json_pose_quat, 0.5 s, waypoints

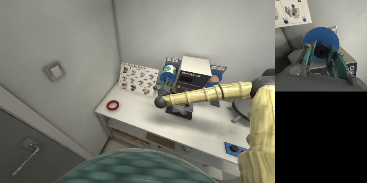R 790 -188 299, 96 -30 0, -14 -45 88, 39. Base. Camera 131 4 841, 70 5 -72, 7 -100 0
{"arm": {"position": [0.790, -0.188, 0.299], "rotation": [0.451, 0.653, 0.269, 0.546], "gripper": 0.039}, "base": [0.000, 0.000, 0.000]}

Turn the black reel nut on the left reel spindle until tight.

{"arm": {"position": [0.791, -0.186, 0.301], "rotation": [0.088, 0.695, -0.118, 0.704], "gripper": 0.034}, "base": [0.000, 0.000, -0.001]}
